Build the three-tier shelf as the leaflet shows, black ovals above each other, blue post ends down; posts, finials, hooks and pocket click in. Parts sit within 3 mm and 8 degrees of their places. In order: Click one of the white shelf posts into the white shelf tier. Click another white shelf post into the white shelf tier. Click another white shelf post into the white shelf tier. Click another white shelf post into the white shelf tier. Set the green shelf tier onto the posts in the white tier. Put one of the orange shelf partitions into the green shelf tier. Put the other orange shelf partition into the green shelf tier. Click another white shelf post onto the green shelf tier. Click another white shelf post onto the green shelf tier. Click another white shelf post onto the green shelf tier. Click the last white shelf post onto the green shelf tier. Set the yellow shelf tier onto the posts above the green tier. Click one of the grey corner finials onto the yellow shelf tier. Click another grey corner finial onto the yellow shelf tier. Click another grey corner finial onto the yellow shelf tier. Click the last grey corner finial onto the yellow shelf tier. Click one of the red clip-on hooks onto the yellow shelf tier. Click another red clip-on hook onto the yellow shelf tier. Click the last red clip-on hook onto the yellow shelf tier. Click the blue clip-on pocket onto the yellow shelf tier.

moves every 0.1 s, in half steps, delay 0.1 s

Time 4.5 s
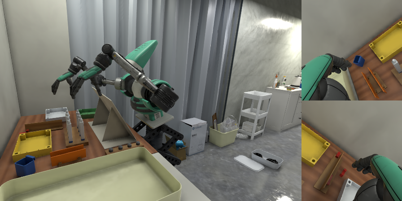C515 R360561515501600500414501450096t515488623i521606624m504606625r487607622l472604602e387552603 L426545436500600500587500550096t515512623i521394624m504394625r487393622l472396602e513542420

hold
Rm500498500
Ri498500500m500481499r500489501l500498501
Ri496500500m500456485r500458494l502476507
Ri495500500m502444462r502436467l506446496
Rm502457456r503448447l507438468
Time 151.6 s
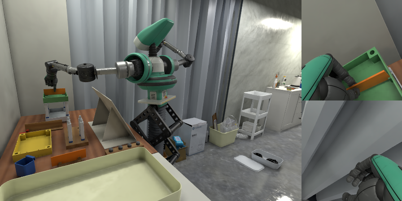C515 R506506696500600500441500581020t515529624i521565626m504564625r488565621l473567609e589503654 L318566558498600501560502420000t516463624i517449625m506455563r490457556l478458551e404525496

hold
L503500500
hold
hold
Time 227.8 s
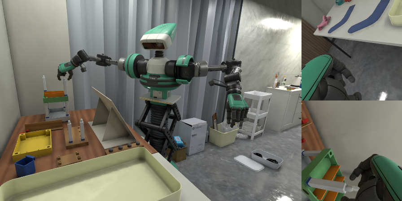C515 R352542534463577552419499442022t515521624i515573626m506543574r490540566l479539559e396510608 L592569426500600500510500600011t515472624i516435625m506457574r490459566l479461560e634510524

R500500500t499503500i500495500
Rt499505500i500493500
Ri500493500
Rt500505500i500493499
Rt501504500i501493500
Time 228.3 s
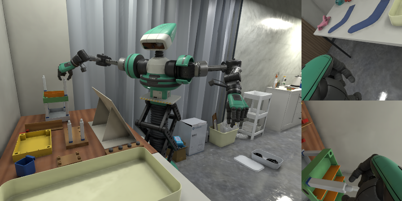C515 R352542534463577552419499442015t515525624i515568626m506543574r490540566l479539559e396510608 L592569426500600500510500600011t515472624i516435625m506457574r490459566l479461560e634510524

Rt501504500i501493500
Rt500504500
Rt500504500i501493500
Rt500504500i501494500
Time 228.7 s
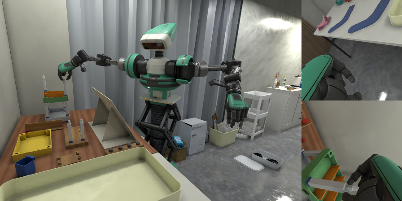C515 R352542534463577552419499442008t515529624i516561626m506543574r490540566l479539559e396510608 L592569426500600500510500600011t515472624i516435625m506457574r490459566l479461560e634510524

Rt500505500i501493500
Rt500501500i500497499
Rt500506498i501492497r500500499
Rt501511496i502488495m500500497r500500497l501500498
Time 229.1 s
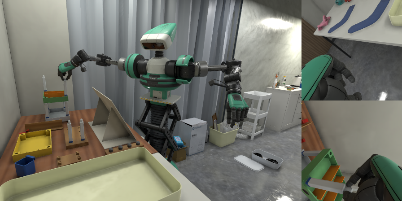C515 R352542534463577552419499442002t515532625i516555627m506543574r490540566l479539559e396510608 L592569426500600500510500600011t515472624i516435625m506457574r490459566l479461560e634510524

Rt501513496i502487495
Rt501508497i501493497m500500497r500500497l501501497
Rt500506498i500494498m500500497r500500497l501500497
Rm500500497r500500497
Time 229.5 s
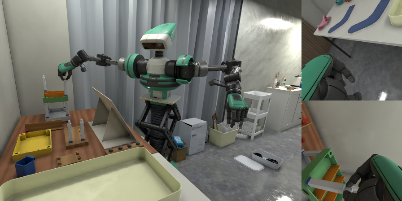C515 R352542534463577552419499442001t515533624i516554625m506543571r490540563l479539557e396510608 L592569426500600500510500600011t515472624i516435625m506457574r490459566l479461560e634510524

Ri501494498m500500497r500500497l500500498
Rm500500497l500501498
hold
R500504500m500501498r499501499l500501499
R500512500
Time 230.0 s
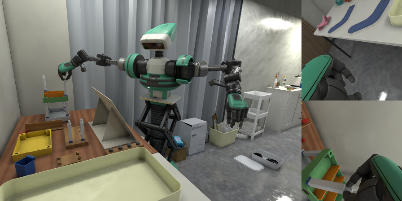C515 R352542534463577552419499442001t515533624i516554626m506544567r491540560l479540554e396510608 L592569426500600500510500600011t515472624i516435625m506457574r490459566l479461560e634510524

R500520500
R500526500t501508498i501492497m500500499r500501499l500501499
R499528503502502499500t502509498i501491497m500500498r500501498
Rt502510497i502489496l500501498
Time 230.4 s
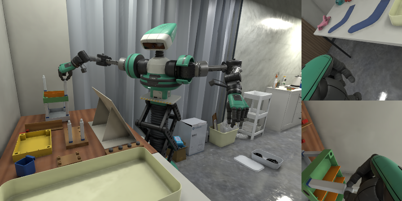C515 R352543534462577551419498442001t514533624i516555625m506545566r490541559l479541553e396510608 L593569426499600500510500600011t515472624i516435625m506457574r490459566l479461560e634509524

Rt502511497i502487495m500500498r500501498
R495526503t503512496i503485494
Rt503513496r500501499
R496524505r500501499
R496514505
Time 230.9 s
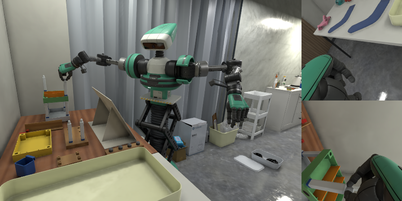C515 R352543533461576551418497443001t513534624i516554625m506545563r490542556l478542551e396510608 L593569426499600500510500600011t515472624i516435625m506457574r490459566l479461560e634509524

R498504504
R497496502
R497490502
R499490503
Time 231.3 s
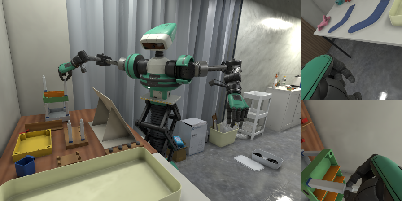C515 R352542534462577552418499443001t515534624i517554625m506545563r490543556l478542551e396509608 L592569426500600500510500600011t515472624i516435625m506457574r490459566l479461560e634510524

hold
Rt500511497i501488496m500501499
Rt500512496i501486495
Rt501513496
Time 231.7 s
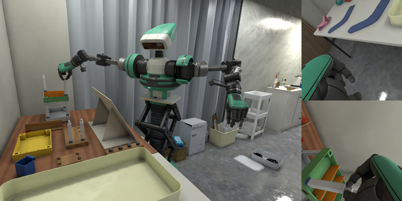C515 R352542534463577552418499443001t515534624i517554626m506545563r490543556l478542551e396509608 L592569426500600500510500600011t515472624i516435625m506457574r490459566l479461560e634510524

Rt501514496i502485494
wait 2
R502504499t503524490i505476488m500499501r500500501
R502508499t502522492i504478490
Rt500508498i501493498m500500501r499500500
R501504502t500499500i500501500m500501499r500500499
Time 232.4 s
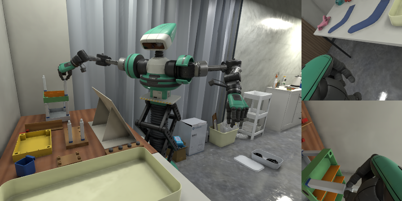C515 R352542534463577552418499443000t514534624i516553625m506545563r490543557l478542551e396509608 L592569426500600500510500600011t515472624i516435625m506457574r490459566l479461560e634510524

R499502503t500498500i499502500m500501499
Rt500498500i500502500
Rt500497500i500502500
Rt500495500i499508500m500499501r500500501l500499501
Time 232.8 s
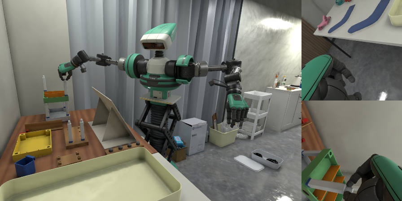C515 R352542534463577552418499443004t514532624i516556626m506546562r490543556l478542551e396509608 L592569426500600500510500600011t515472624i516435625m506457574r490459566l479461560e634510524

Rt501490500i499516499m500499505r500497503l500500503
Rt501489500i499521498m500498507r500498506l500499503
Rt501493500i500512499m500499504r500499504l501497504
Rt500498500i499504500m500500506r500500503l501498505
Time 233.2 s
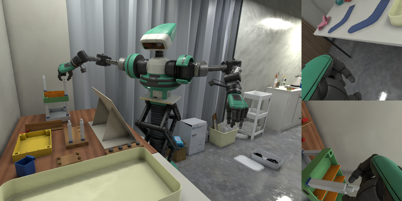C515 R352543534463577552418499443019t515523624i515569625m506544567r490540559l478541553e396509608 L592569426500600500510500600011t515472624i516435625m506457574r490459566l479461560e634510524

Ri500498501m500500505r500500502l500500503
Rm500500505r500500502l500501503
Rr500500502l500500502
Rr500500502
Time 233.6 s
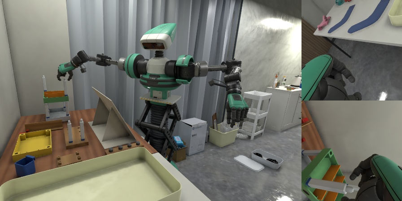C515 R352543534463577552418499443023t515521624i515574625m506544572r490540562l478540558e396509608 L592569426500600500510500600011t515472624i516435625m506457574r490459566l479461560e634510524

Rr500500502
Rr500500502
hold
R500486500t500503500i500496500
R500460500t501511498i501491498m500500499r500500499l501500499
R500430500491500494500t500502500i500499500m500500501r499500500l501500500
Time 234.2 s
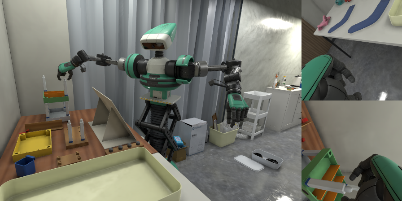C515 R352542534463577552418499443021t515521624i515572625m506544574r490540566l478539559e396509608 L592569426500600500510500600011t515472624i516435625m506457574r490459566l479461560e634510524

R502410499479502487500t500506499i500494499m500500501
R508408497473504482500t501516496i502484496m500500498r500500498l500500498
R518420488472506480500t500501500i500499500m499500500r500500501l500500501e500482493
R530450473472506480500t500494501i499506501m500500501l500500501
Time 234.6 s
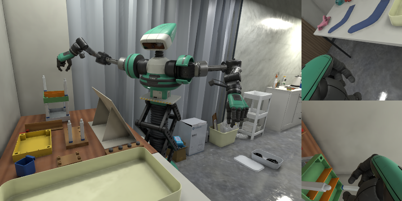C515 R353524533471586542417499444001t516535622i517559623m506544573r490540565l479539558e396506608 L592569426500600500510500600011t515472624i516435625m506457574r490459566l479461560e634510524

R540490456473504482500i498512503m500500502
R547520444470504481500
R549536437468504481500
R547540434468506481500
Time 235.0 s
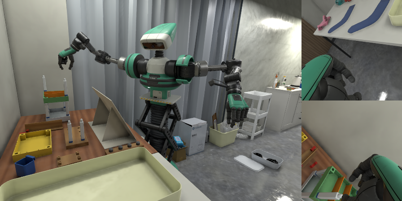C515 R362524523485596524415500447016t515525624i515569625m506544575r490540566l479539560e396503606 L592569426500600500510500600011t515472624i516435625m506457574r490459566l479461560e634509524

R544538434468506481500
R537532441472504483500
R528524452477502487500
R516512470486502493500
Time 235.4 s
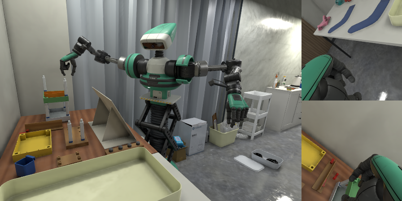C515 R371531510497600505413500450017t515525624i515569625m506544575r490540566l479539560e396503604 L592569426500600500510500600011t515472624i516435625m506457574r490459566l479461560e634509524

R508504487
hold
R500500500499500498500
hold
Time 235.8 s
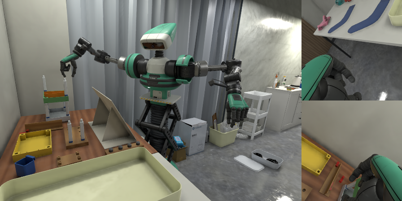C515 R373532507499600500413500451017t515525624i515569625m506544575r490540566l479539560e396503603 L592569426500600500510500600011t515472624i516435625m506457574r490459566l479461560e634509524

hold
hold
hold
R498498504
R496498508
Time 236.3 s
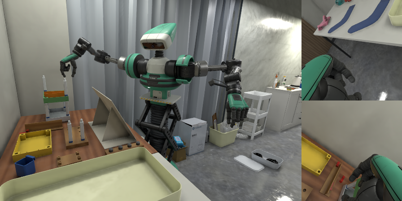C515 R373532507500600500413500451017t515525624i515569625m506544575r490540566l479539560e396503603 L592569426500600500510500600011t515472624i516435625m506457574r490459566l479461560e634509524

R492498510500502500500
R491500511500504500500
R487500513500506500500
R485498517498506501500e505500514
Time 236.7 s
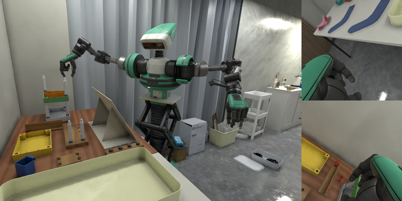C515 R371532509500600500412500453017t515525624i515569625m506544575r490540566l479539560e396504604 L592569426500600500510500600011t515472624i516435625m506457574r490459566l479461560e634509524

R483498521498508501500e506498515
R482498524500508500500e506498515
R481502525499508498500e505504518
R481502525499508498500e505506518
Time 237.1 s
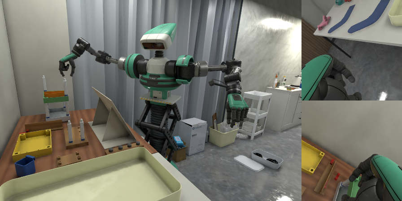C515 R368532513500600499410500457017t515525624i515569625m506544575r490540566l479539560e397504607 L592569426500600500510500600011t515472624i516435625m506457574r490459566l479461560e634510524

R481504525498508497500e505508518
R482506527498510497500e505510518
R482506527498510497500e505510518
R484510526498508497500e505514518
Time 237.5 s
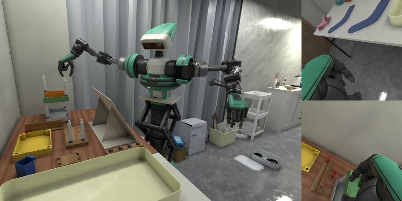C515 R364533518502600497407501463017t515525624i515569625m506544575r490540566l479539560e398505611 L592569426500600500510500600011t515472624i516435625m506457574r490459566l479461560e634510524

R484512523497508495500e505516518
R487516521497508492500e503516512
R490516517497506492500e503518512
R493518512497504492500e502522511
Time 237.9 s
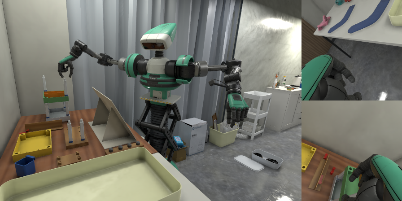C515 R361535523506600495405504468017t515525624i515569625m506544575r490540566l479539560e398509614 L592569426500600500510500600011t515472624i516435625m506457574r490459566l479461560e634509524

R497518507496504493500e501522504 Le500496500
R501522502494504492500e499522503 Le500496500
R505520494494502492500e498520497
R508520487496498491500e495522496
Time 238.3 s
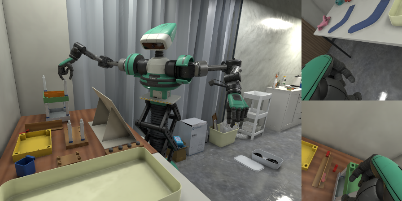C515 R361539524511599491405508471017t515525624i515569625m506544575r490540566l479539560e398513615 L592569426500600500510500600011t515472624i516435625m506457574r490459566l479461560e634509524

R510520483497498492500e495524489 Le500504500
R514514478496496493500e493518486
R520518472497494492500e489522481
R521506467497494495500e491512480
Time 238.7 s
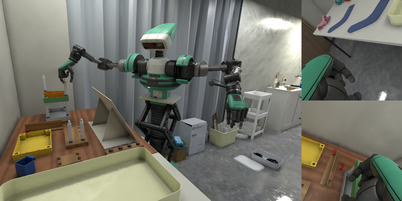C515 R364543520517598489406513468017t515525624i515569625m506544575r490540566l479539560e398518614 L592570426500600500510500600011t515472624i516435625m506457574r490459566l479461560e634509524

R521508464498492497500e491508480
R524506464499492498500e490506475
R524500464500492500500e490502475
R526496463500490500500e491498472
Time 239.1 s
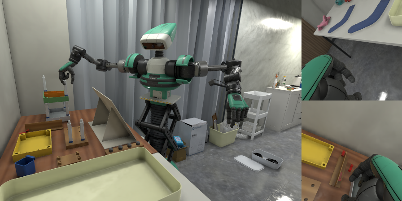C515 R368545514520597489408515464017t515525624i515569625m506544575r490540566l479539560e396520609 L592569426500600500510500600011t515472624i516435625m506457574r490459566l479461560e634509524

R526494463501490502500e491494472
R522492465501490504500e492488474
R522488468502492506500e493486476
R520486472502492506500e494484477
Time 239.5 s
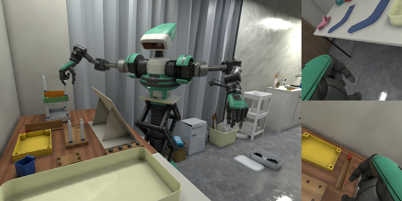C515 R373544506519598491410513458017t515525624i515569625m506544575r490540566l479539560e394519603 L592569426500600500510500600011t515472624i516435625m506457574r490459566l479461560e634510524

R518486473502492506500e494480477
R514486478503494508500e495476479
R511484480504494509500e496474483
R509482484504496509500e498478482
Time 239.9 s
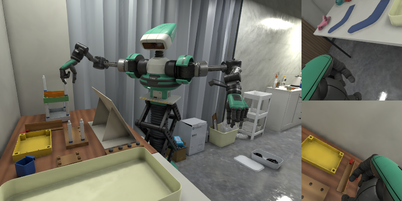C515 R376541501514599494412510453017t515525624i515569625m506544575r490540566l479539560e393515599 L592569426500600500510500600011t515472624i516435625m506457574r490459566l479461560e634510524

R508482487503496508500e498478487
R506484491503498508500e500476490 Le500494500
R503484493504498509500e503474493
R501486494504498509500e503478493
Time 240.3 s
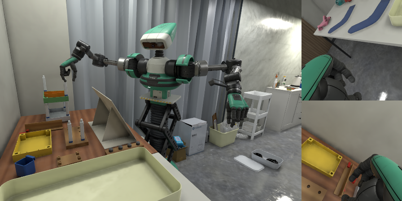C515 R377538499508600496413505451017t515525624i515569625m506544575r490540566l479539560e393510596 L592569426500600500510500600011t515472624i516435625m506457574r490459566l479461560e634509524

R499484496503498508500e503478493
R499486498503500505500e502482496
R498488501503500505500e502484496
R498490501502500506500e502486496
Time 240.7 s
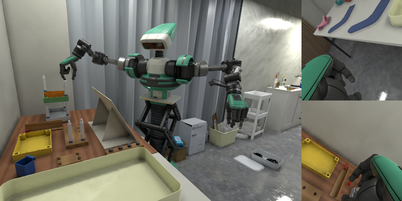C515 R377535498503600499413502451017t515525624i515569625m506544575r490540566l479539560e393506595 L592569426500600500510500600011t515472624i516435625m506457574r490459566l479461560e634509524

R498492501e502492499
R498492501499500503500e502494499
R498496501501500502500e502492499
Re501496497
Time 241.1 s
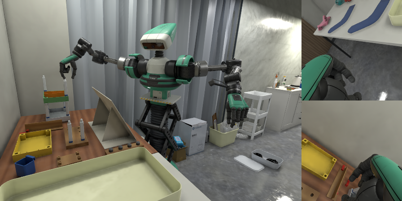C515 R377533498500600500413500451017t515525624i515569625m506544575r490540566l479539560e394504594 L592569426500600500510500600011t515472624i516435625m506457574r490459566l479461560e634509524

hold
R500500500
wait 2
R500498500 L500498500
R501486502e498504497 L501486502e497464499
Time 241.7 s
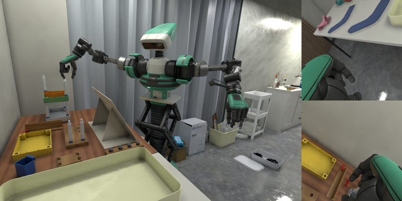C515 R377533498500600500413500451017t515525624i515569625m506544575r490540566l479539560e394503594 L592569426500600500510500600011t515472624i516435625m506457574r490459566l479461560e634509524

R501468502e497500492 L501468502e495424496
R499450503e499490491 L501452502498500501500e494402495
R501444502e500478490 L500444500e493402493
R501448502e500476490 L501448502e493412493
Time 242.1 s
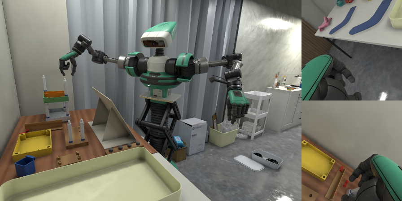C515 R377527498500600500413500451017t515525624i515569625m506544575r490540566l479539560e393503593 L592563426500600500510500599011t515472624i516435625m506457574r490459566l479461560e633497524

R502456499e502476492 L500456500e493422490
R498466497e503478493 L499464498e495428489
R498482497e501486494 L499478498502500499500e493440486
Re499500496 L500494500e493464490
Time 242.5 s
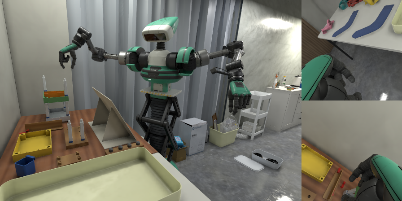C515 R377518498500600500413500451017t515525624i515569625m506544575r490540566l479539560e394498591 L592554426499600500510500600011t515472624i516435625m506457574r490459566l479461560e632480522

Le497488495
hold
hold
hold
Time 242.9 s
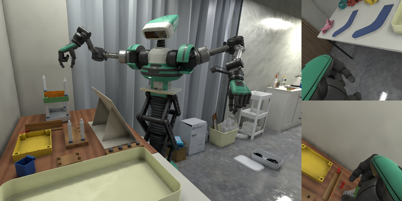C515 R377517498500600500413500451017t515525624i515569625m506544575r490540566l479539560e394498591 L592553426500600500510500599011t515472624i516435625m506457574r490459566l479461560e631476521

R509522484
R514546467
R518572449
R522580439
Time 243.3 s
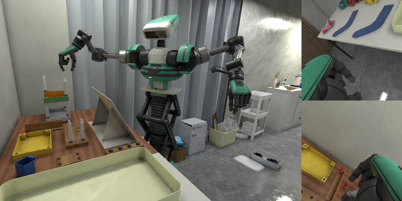C515 R378522495500600500413500451017t515525624i515569625m506544575r490540566l479539560e394499589 L592553426500600500510500599011t515472624i516435625m506457574r490459566l479461560e631476521

R525586437
R526584439
R524584440
R525584437
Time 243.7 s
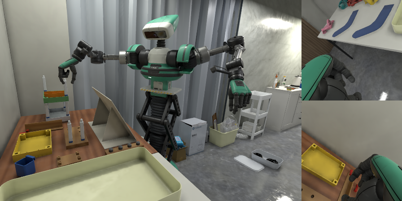C515 R383541481500600500413500451017t515525624i515569625m506544575r490540566l479539560e394504579 L592553426500600500510500599011t515472624i516435625m506457574r490459566l479461560e631476521

R527584436
R527584436
R526582434499502503500
R526582434
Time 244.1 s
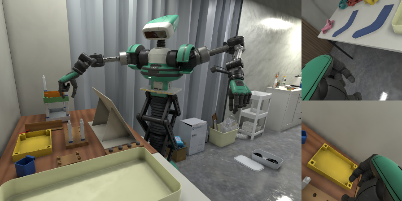C515 R389558468501600500413501451017t515525624i515569625m506544575r490540566l479539560e397510567 L592553426500600500510500599011t515472624i516435625m506457574r490459566l479461560e631476521

R528580435
R526578439
R520566448
R515550461
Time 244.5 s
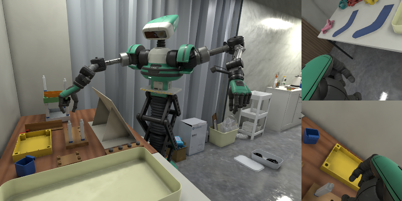C515 R394574456500600501413500451017t515525624i515569625m506544575r490540566l479539560e404517554 L592553426500600500510500599011t515472624i516435625m506457574r490459566l479461560e631476521

R508526480
R503508493
hold
hold
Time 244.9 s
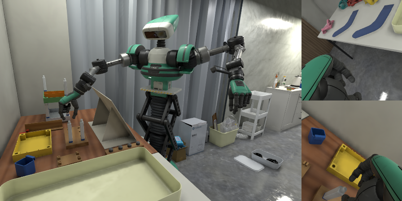C515 R396579452500600500413500452017t515525624i515569625m506544575r490540566l479539560e408519549 L592553426500600500510500599011t515472624i516435625m506457574r490459566l479461560e631476521

R500498500
hold
hold
hold
R500498500
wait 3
R500512500
R500524500501500497500
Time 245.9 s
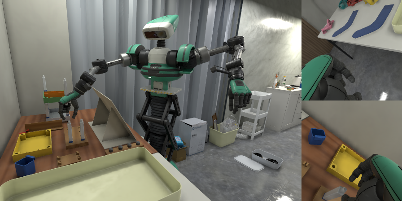C515 R396579452500600500413500452017t515525624i515569625m506544575r490540566l479539560e408519549 L592553426500600500510500599011t515472624i516435625m506457574r490459566l479461560e631476521

R500530500
R499524498
hold
R498504501
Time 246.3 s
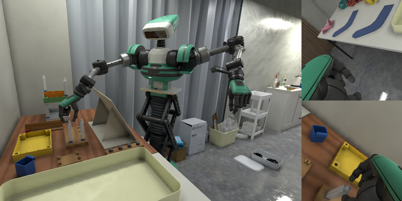C515 R396584451501600500413501452017t515525624i515569625m506544575r490540566l479539560e409521548 L592553426500600500510500599011t515472624i516435625m506457574r490459566l479461560e631476521

hold
Rt500504500i500495500
hold
Rt500504500i500495500
Rt500503500i500495500
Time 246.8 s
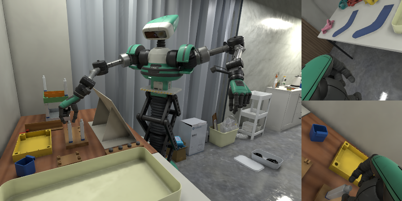C515 R395585451501600500413501452014t515526624i515568626m506544575r490540566l479539560e409521548 L592553426500600500510500599011t515472624i516435625m506457574r490459566l479461560e631476521

Rt499503500i500495500
Rt500503500i501495500
Rt500503500i501494500
Rt500503500i501495500
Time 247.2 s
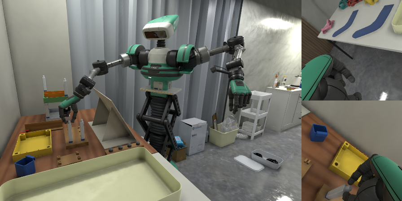C515 R395585451501600500413501452006t515531624i516561626m506544575r490540566l479539560e409521548 L592553426500600500510500599011t515472624i516435625m506457574r490459566l479461560e631476521

Rt500503500i500494500
Rt500501500
Rt500504499i500495498m500500499r500500499l500500499
Rt501509497i502491496m500500497r500500497l500500497
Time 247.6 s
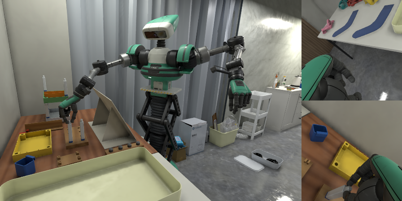C515 R395585451501600500413501452003t515532624i516556626m506544575r490540566l479539560e409521548 L592553426500600500510500599011t515472624i516435625m506457574r490459566l479461560e631476521

Rt501513496i502489495l501500497
Rm500500497r500500497
Rt501513496i502488495m500500497r500500497l501501497
Ri502487495m500500497
